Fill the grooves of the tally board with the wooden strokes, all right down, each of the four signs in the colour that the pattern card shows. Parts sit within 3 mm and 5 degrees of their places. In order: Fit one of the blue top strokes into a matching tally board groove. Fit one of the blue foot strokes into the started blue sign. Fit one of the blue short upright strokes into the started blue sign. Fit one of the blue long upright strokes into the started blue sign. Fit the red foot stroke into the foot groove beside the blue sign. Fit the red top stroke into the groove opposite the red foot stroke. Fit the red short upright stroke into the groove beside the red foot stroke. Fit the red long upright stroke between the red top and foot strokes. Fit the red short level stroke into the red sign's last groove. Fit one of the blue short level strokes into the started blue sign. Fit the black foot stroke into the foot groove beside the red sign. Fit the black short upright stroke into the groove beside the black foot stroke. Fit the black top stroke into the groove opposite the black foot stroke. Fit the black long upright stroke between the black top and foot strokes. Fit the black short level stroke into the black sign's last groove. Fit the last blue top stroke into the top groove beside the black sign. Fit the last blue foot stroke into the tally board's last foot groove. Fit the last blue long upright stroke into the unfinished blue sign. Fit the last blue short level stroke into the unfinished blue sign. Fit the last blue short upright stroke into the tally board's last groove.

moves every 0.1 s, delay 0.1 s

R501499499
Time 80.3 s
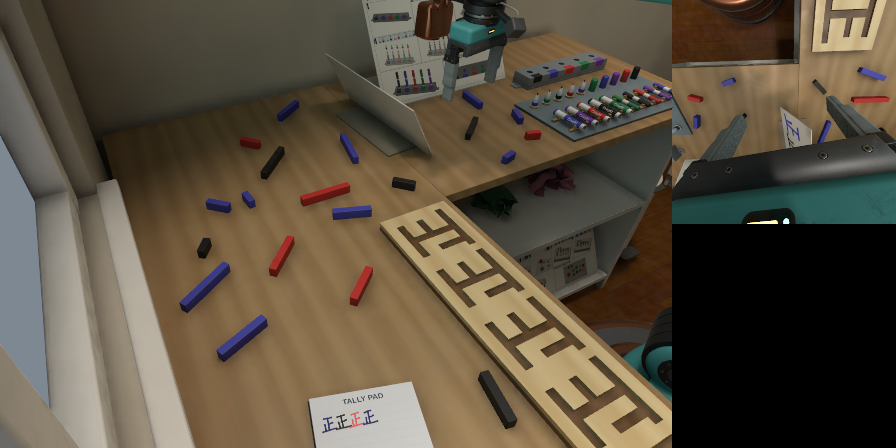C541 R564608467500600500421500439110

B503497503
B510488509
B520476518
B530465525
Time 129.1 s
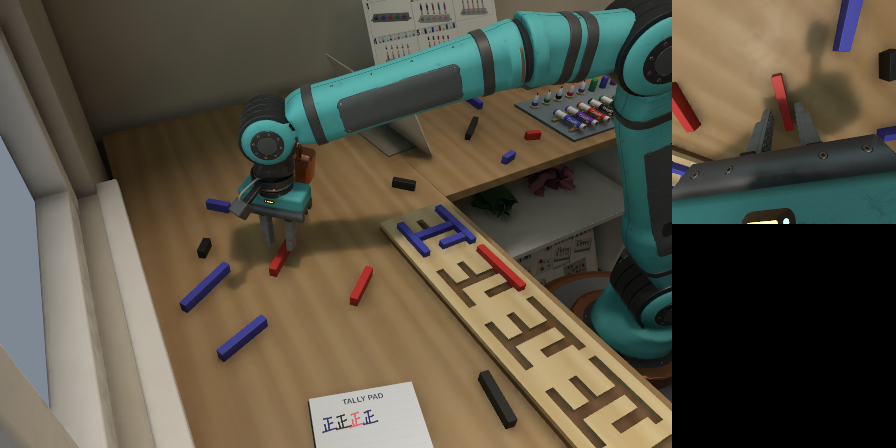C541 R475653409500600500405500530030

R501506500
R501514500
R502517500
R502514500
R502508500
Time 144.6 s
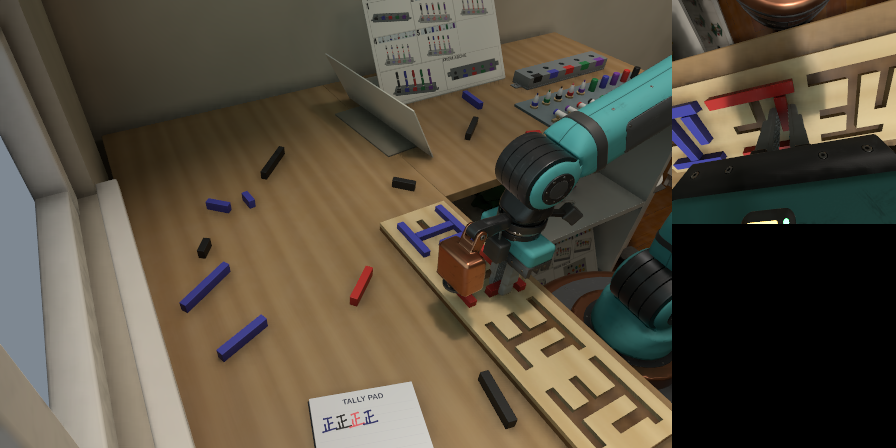C541 R568656385500600500545500411013

hold
R501499500500500500517
hold
hold
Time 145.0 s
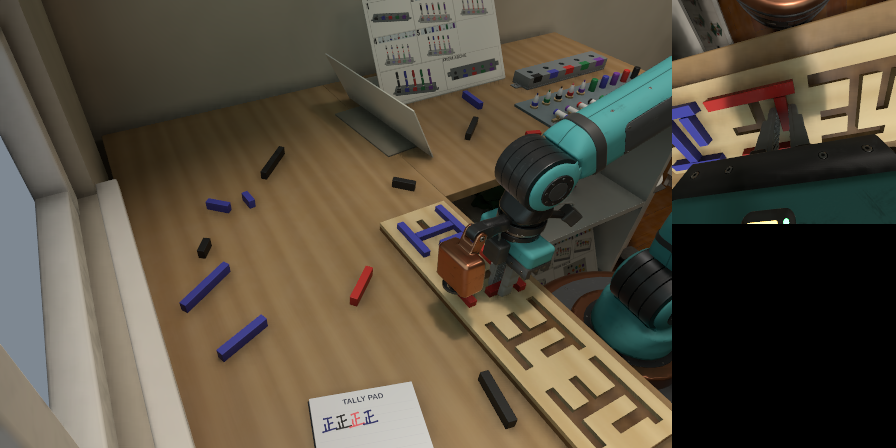C541 R568657385500600500545500411023

hold
R501494500
R500484500
R492474500500497500500
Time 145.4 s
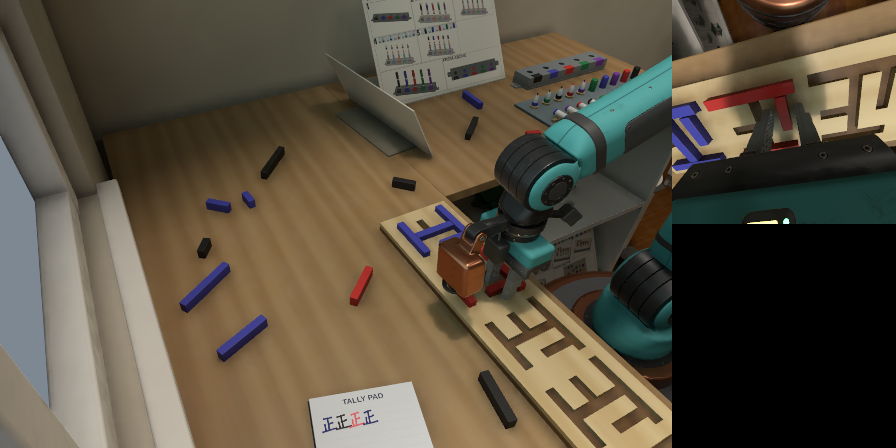C541 R567656385500600500545500411030

R478467501500492500500
R462470502500486500500
R449479503500482500500
R441488504500479500500
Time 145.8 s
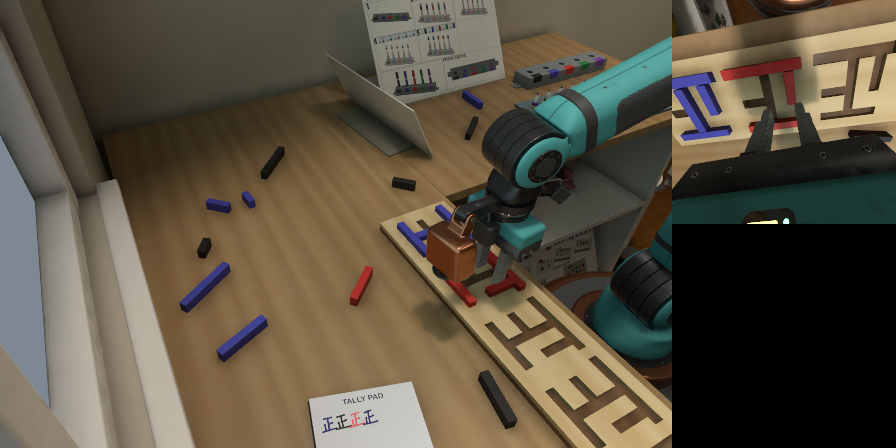C541 R557646386500600500556500417030

R437494505500477500500
R436497505500477500500
R437499505500477501500
R437501504500477501500
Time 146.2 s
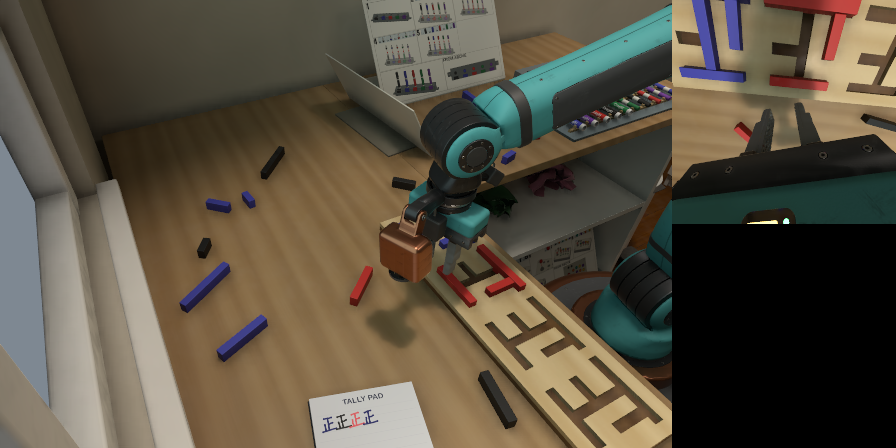C541 R538644387501600500573499432030

R438503504500477501500
R443508504500479500500
R453515504500483500500
R467520503500488501500
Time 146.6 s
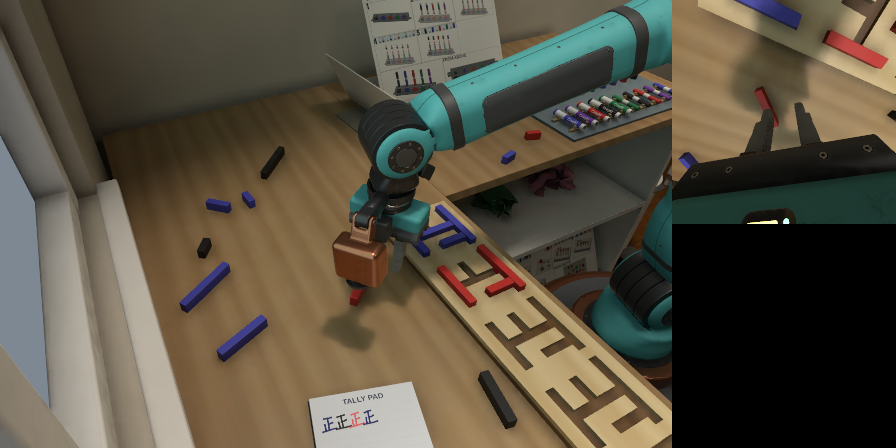C541 R516647389501600500589499455030

R481520501500493501500
R492515501
hold
hold
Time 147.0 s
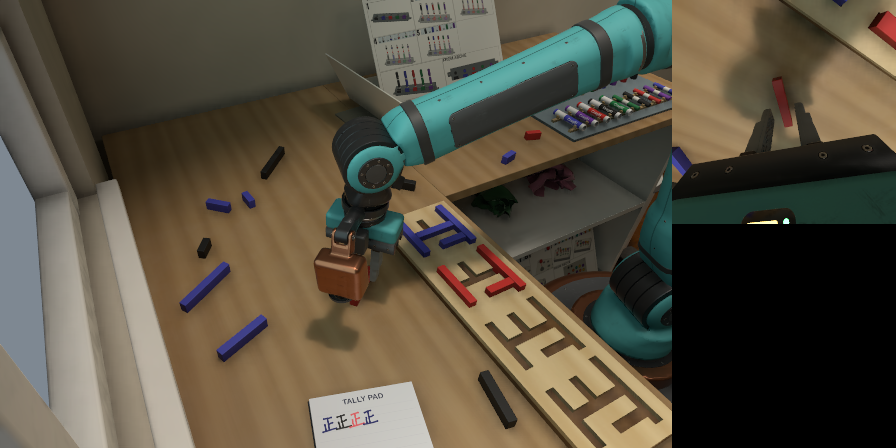C541 R511653390500600500592500461030

hold
R501499500
hold
R501500500
R501506500
R501513500
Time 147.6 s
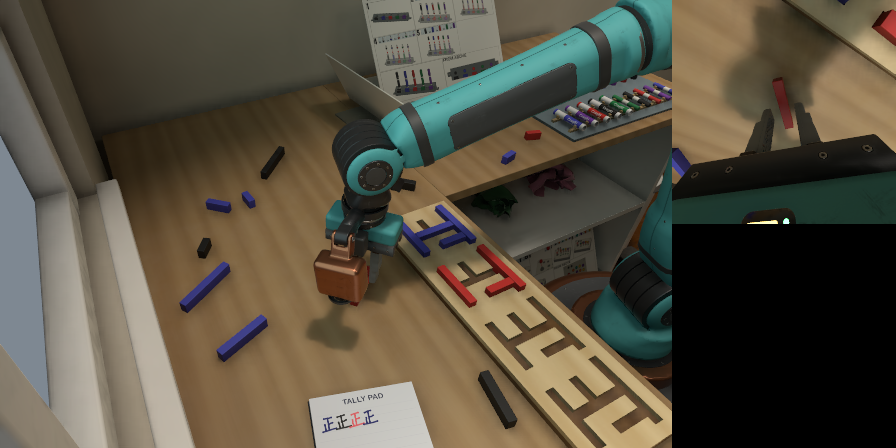C541 R511654390500600500592500461030

R501516500
R501514500
R501508500
hold
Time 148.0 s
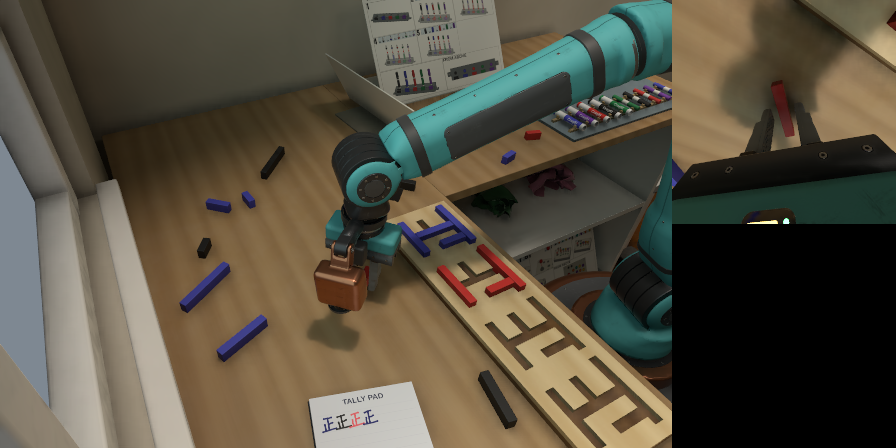C541 R511659390500600500592500461030

hold
hold
R501498500500500500470
hold
hold
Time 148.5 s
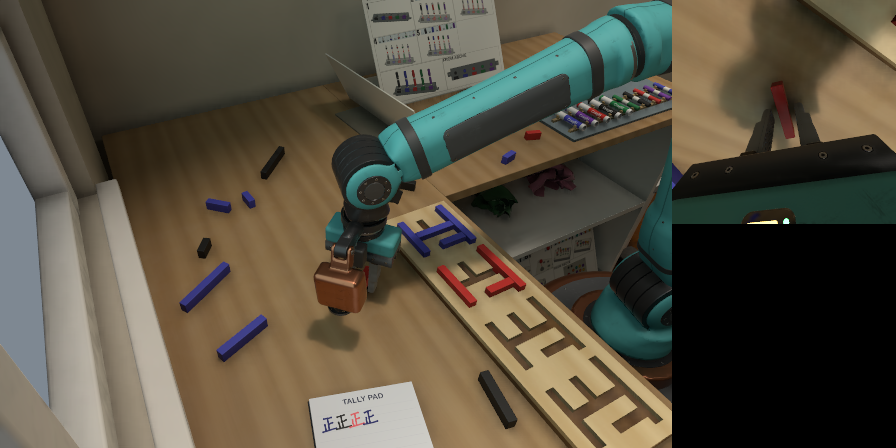C541 R511659390500600500592500461013

hold
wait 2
R502489500
R503478500
R511465500500504501500
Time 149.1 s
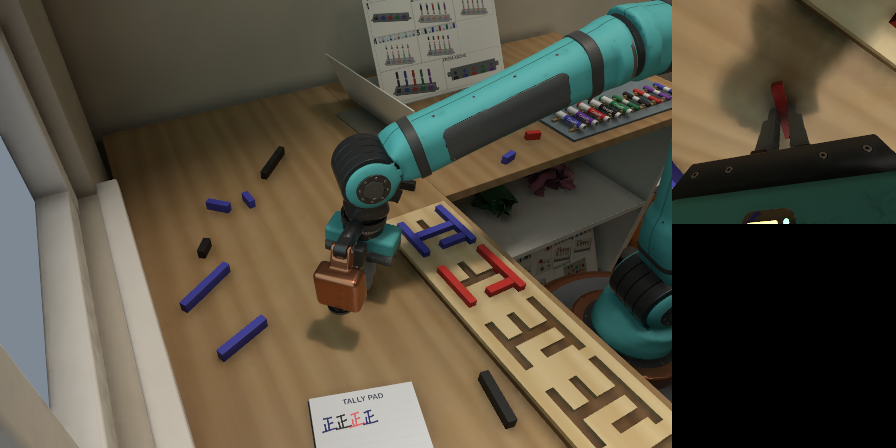C541 R511657390500600500592500461013

R521459501500508500500
R535466502500514500500
R546477503500518500500
R553489503500521500500
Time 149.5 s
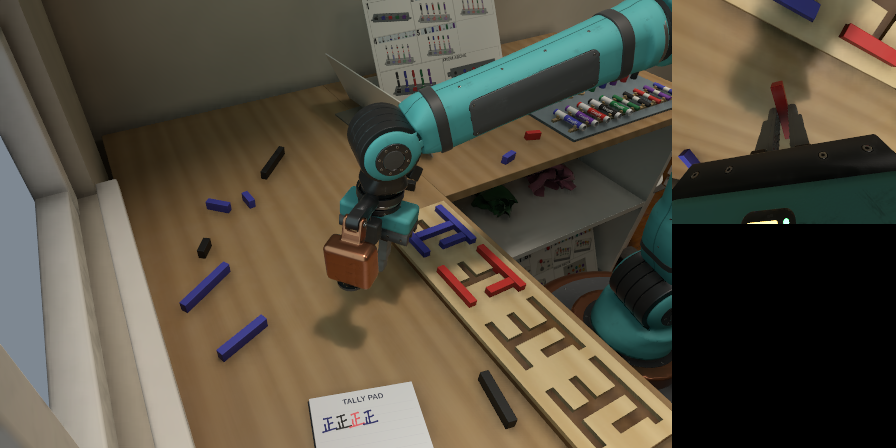C541 R518646390500600500587500451013

R556494503500522500500
R557497502500522500500
R557499503500522500500
R556500503500522500500
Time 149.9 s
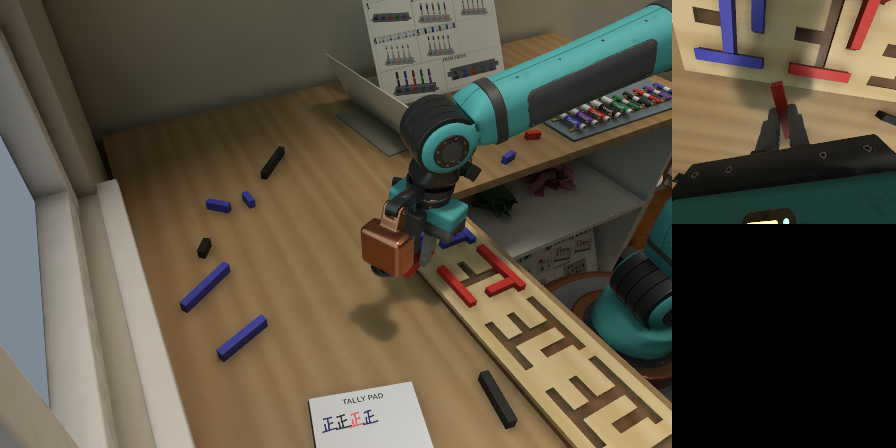C541 R538645391499600500570500429013

R555502503500522499500
R549505502500520499500
R543508502500517500500
R531510502500513500500
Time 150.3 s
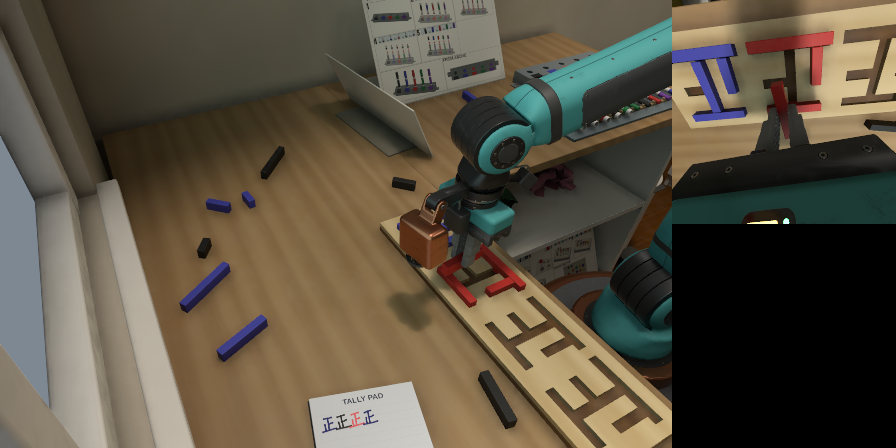C541 R555647391500600500551500414013

R522511501500508500500
hold
R506504500
hold
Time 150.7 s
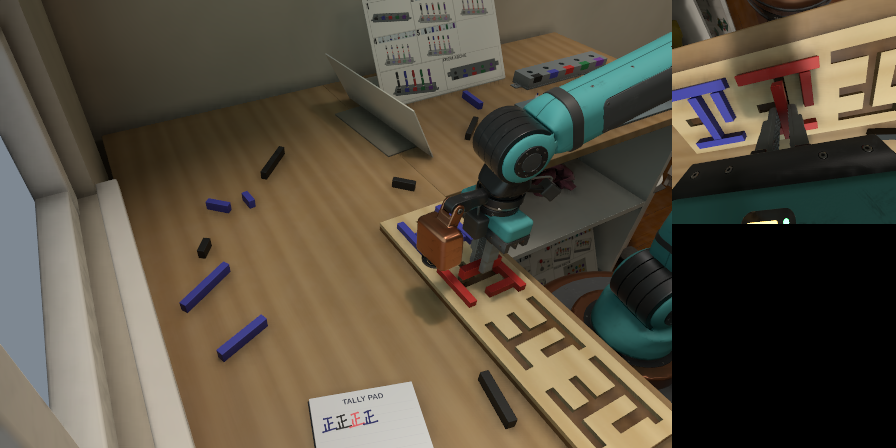C541 R560650391500600500545500411013

hold
hold
R501501500
R501504500
R501509500
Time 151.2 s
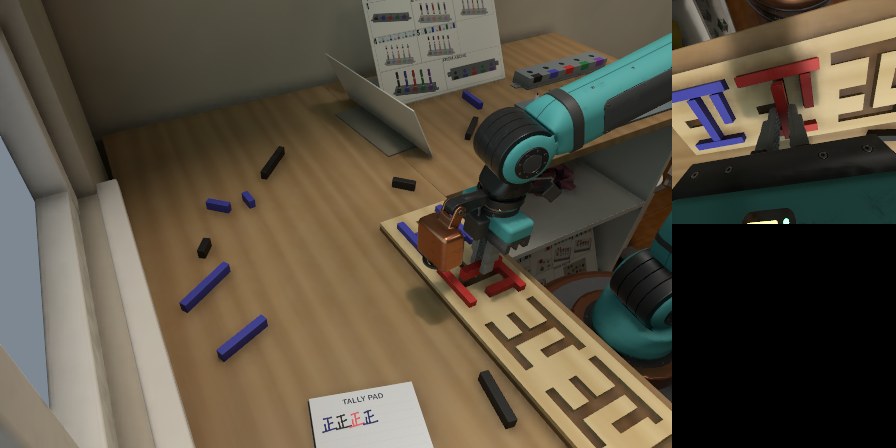C541 R560650391500600500545500411013

R501513500
R501514500
R501513500
R502509500
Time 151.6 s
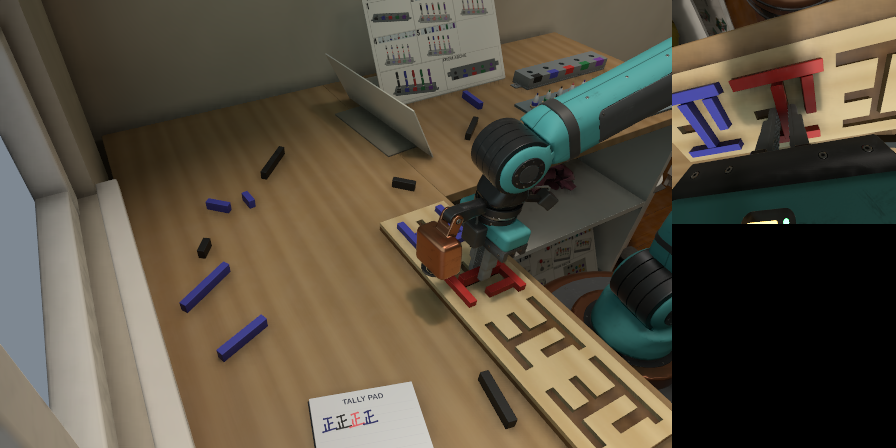C541 R560655391500600500545500411013

hold
hold
R501499500
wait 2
R501499500500501500517
hold
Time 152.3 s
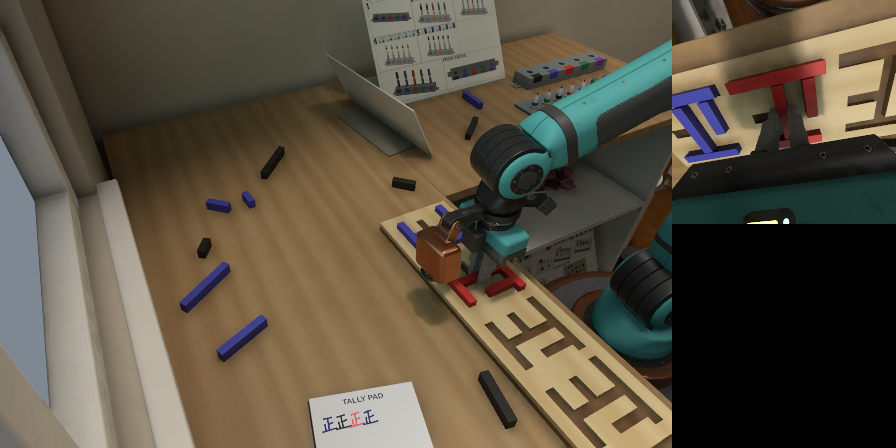C541 R560656391500600500545500411013

hold
hold
R501493501
R502482501
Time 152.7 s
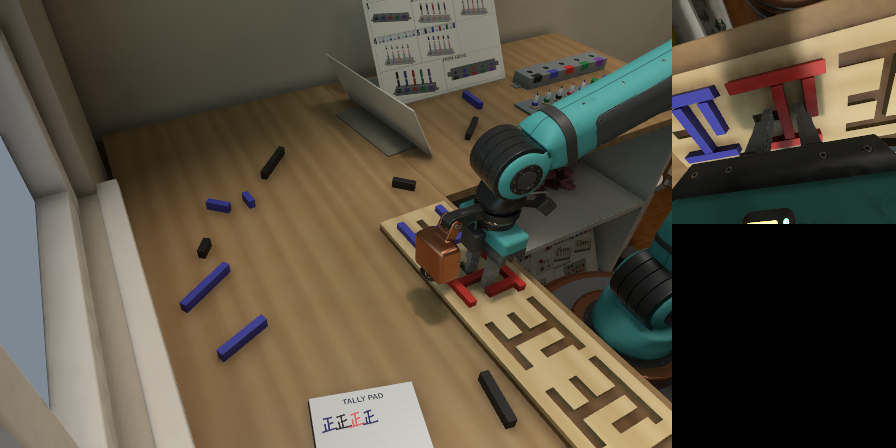C541 R560656391500600500544500410030

R506472510
R513466524500501501500
R520468540500503501500
R526477553500504500500
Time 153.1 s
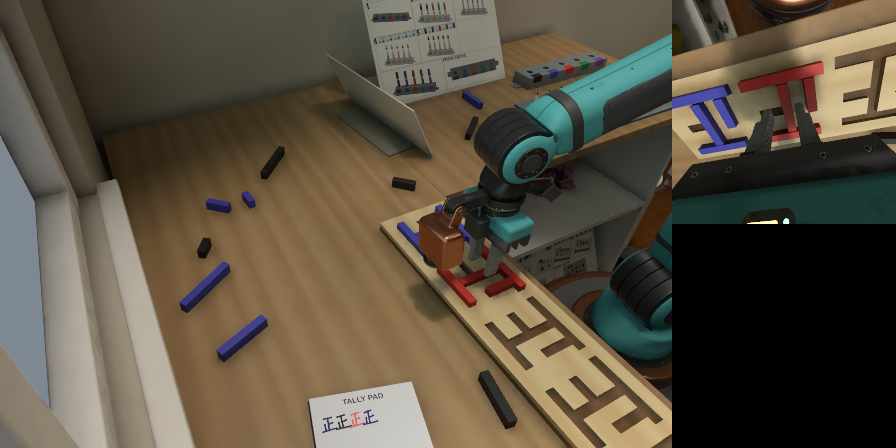C541 R562650394500600500544500410030

R529486559500505500500
R531492563500505500500
R532494564501505500500
R533494564501505500500
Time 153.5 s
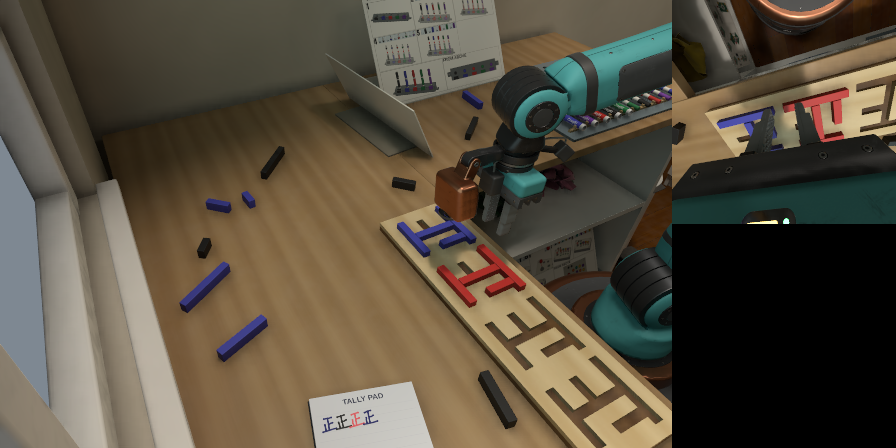C541 R572643415500600499539499408030

R532495564501505500500
R532496564501505500500
R532497565501505499500
R532498565501505499500
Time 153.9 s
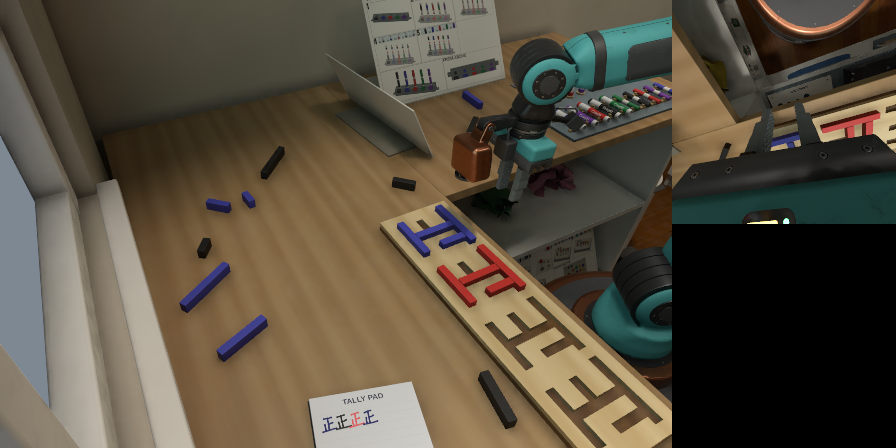C541 R583642436499600499534499406030

R532499565501505499500
R532500564502505500500
R532501564502505500500
R532501565502505500500
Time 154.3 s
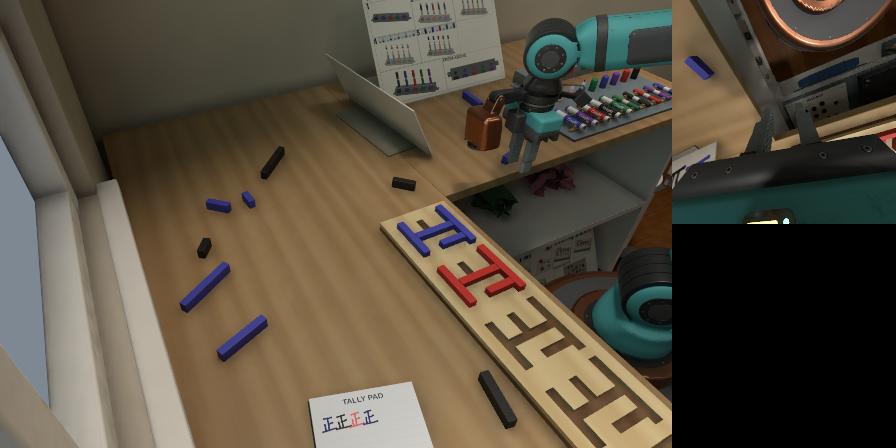C541 R592641454500600498529499404030

R532502565501506499500
R532503565501506499500
R532504565501505499500
R532505565502505499500
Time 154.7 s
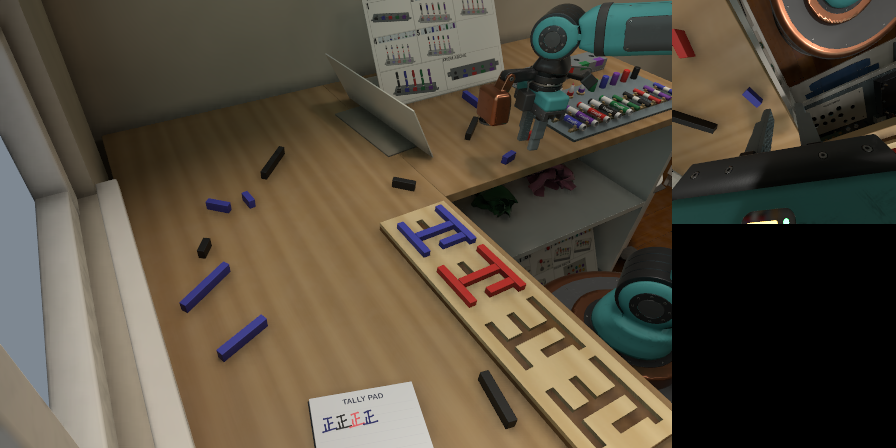C541 R603642475499600498522499403030

R532505565502505499500
R532506565502505499500
R529510560501505499500
R525518551501504499500
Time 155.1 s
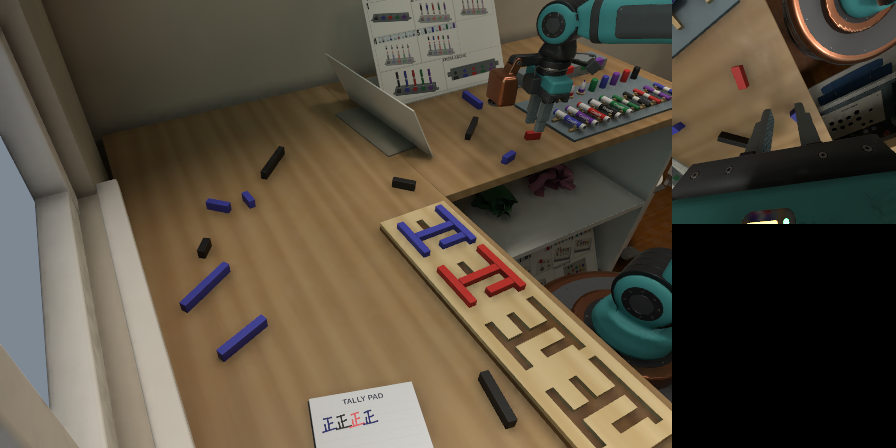C541 R614644497499600499517499401030

R519523537
R512523522
R506518510
hold
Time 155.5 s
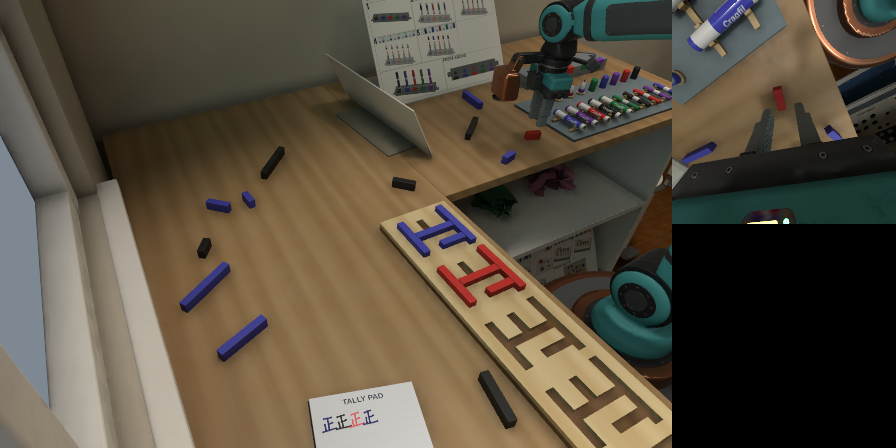C541 R621651511500600499513499401030

R501504501
hold
hold
R501507500
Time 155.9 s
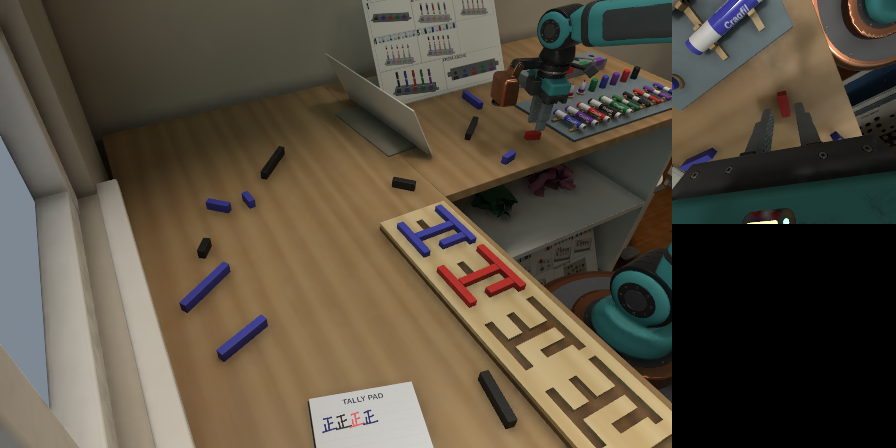C541 R622653511500600500513500401030

R501514500500501500500
R501518500
R500515499
R500509499
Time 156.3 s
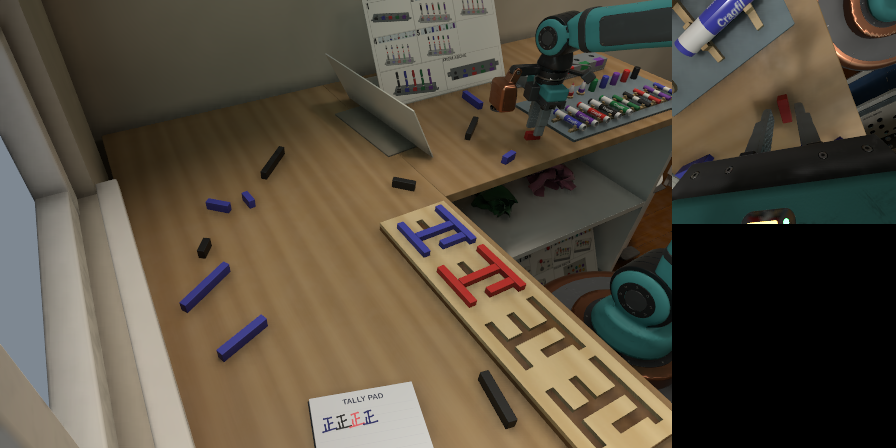C541 R622658512500600500512500401030

hold
hold
R501499499
hold
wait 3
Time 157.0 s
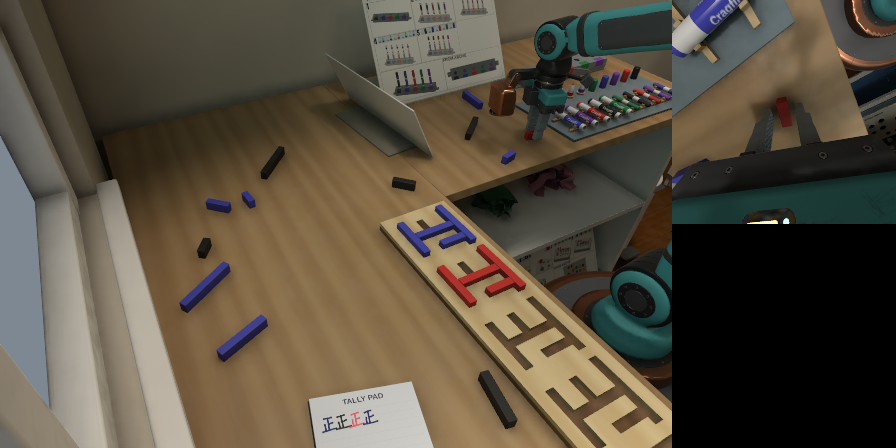C541 R622659511500600500512500401030

R500499499
hold
hold
R500499499500500500470
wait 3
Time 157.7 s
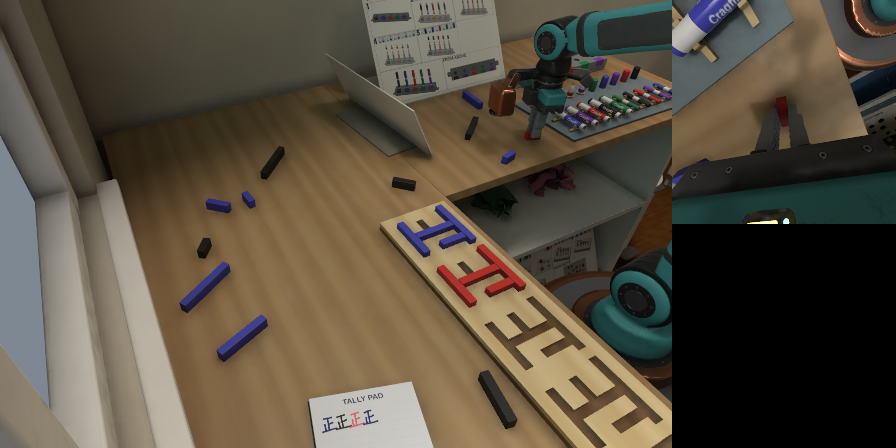C541 R622659511500600500512500401013

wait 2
R501489499
R500477497
R495463489501503500500
R489457478500506500500
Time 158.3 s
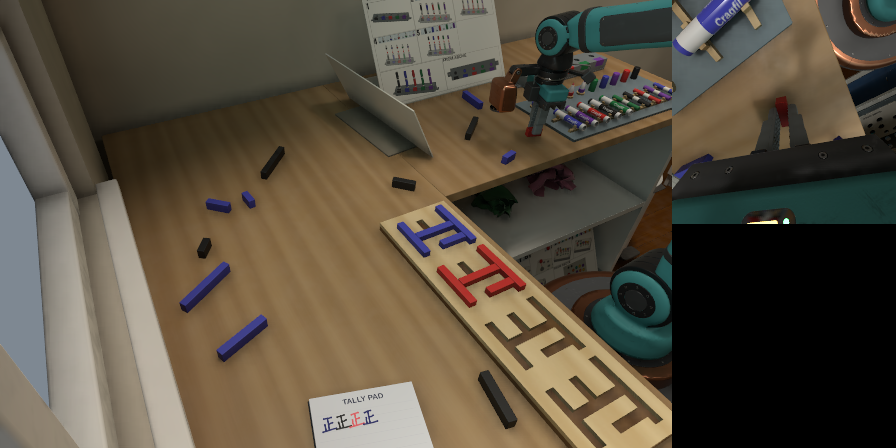C541 R621655511500600500512500401013

R481465462500511500500
R474476450500515501500
R470487442500518501500
R468492439499518501500
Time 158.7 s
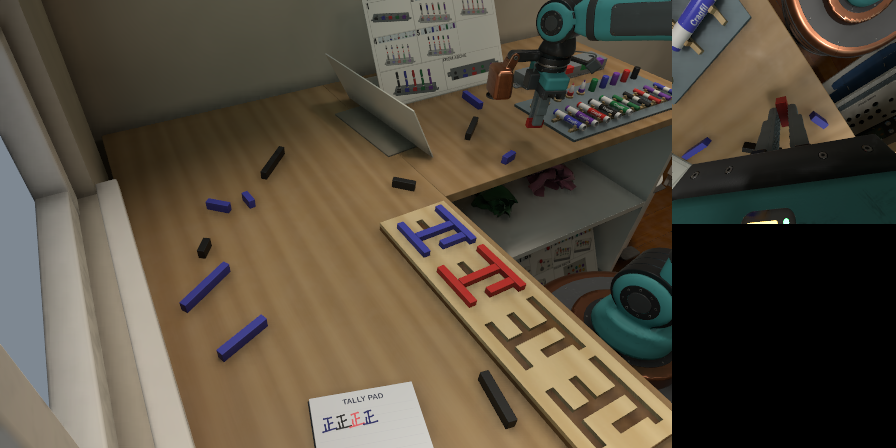C541 R614644499500600501499501400013

R468494438499519501500
R468495437499519501500
R468496437499519501500
R468496437499519501500
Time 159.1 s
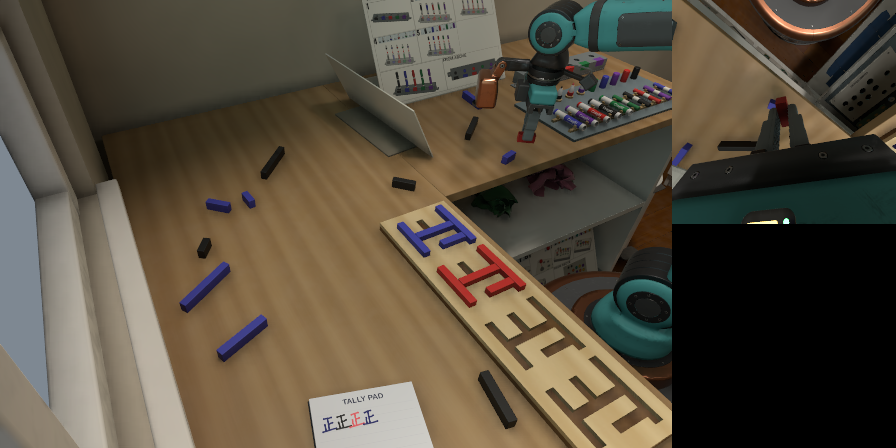C541 R602642476500600501475501403013

R468497437499519501500
R468498437499519501500
R467499437499519500500
R467500437499519500500
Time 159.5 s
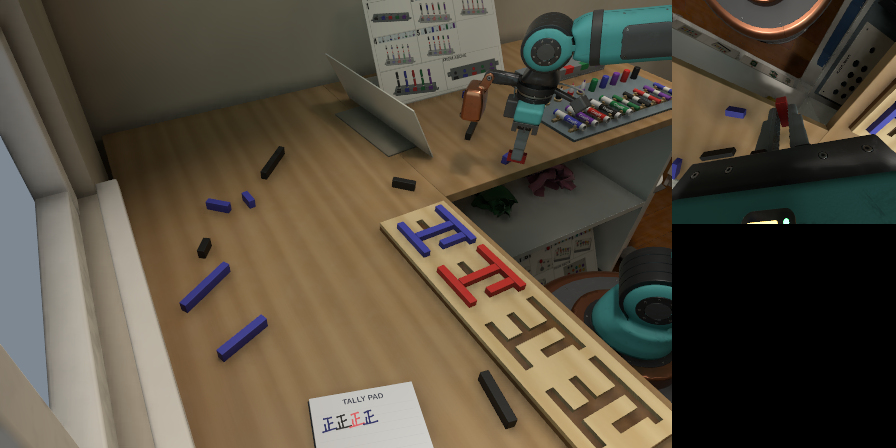C541 R590642456500600501455501411013

R467500437499519500500
R467501437499518501500
R467503437499518501500
R467504437499519501500
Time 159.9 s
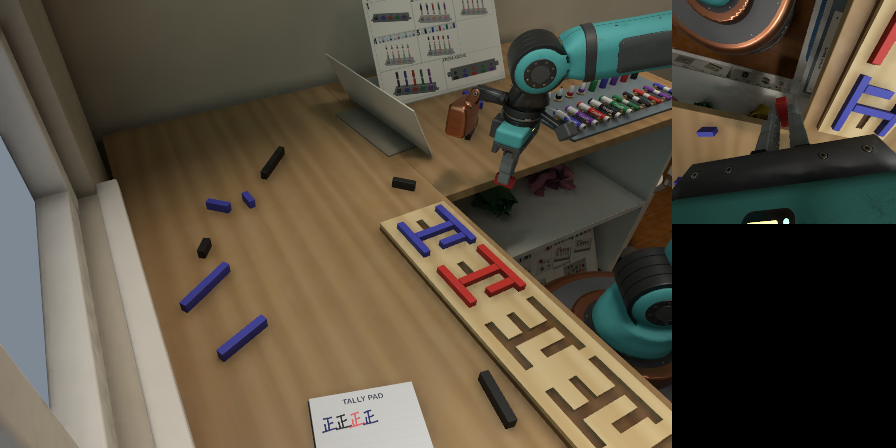C541 R580642438500600501439501421013

R467504437499519500500
R468504437499519500500
R468505437499519500500
R468506438499518501500
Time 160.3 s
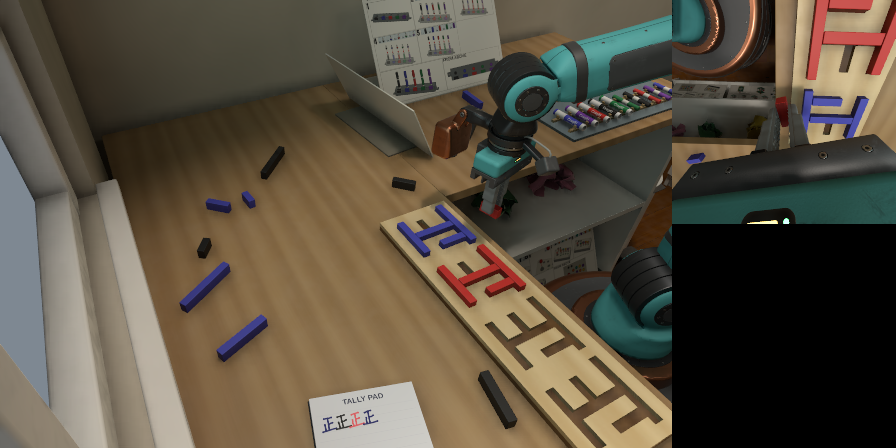C541 R567643416500600501421501438013

R471509444499517501500
R475512452499514501500
R482515465499511500500
R489514477499507500500
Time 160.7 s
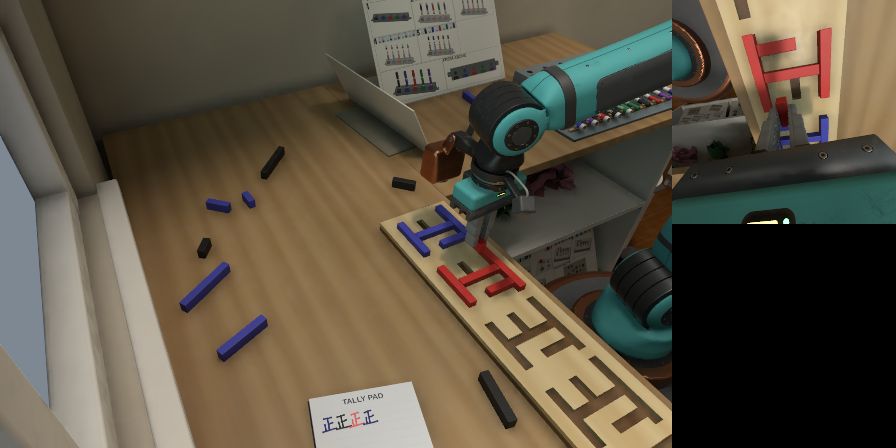C541 R558647399500600501412500453013

R495510488
hold
R500501499
hold
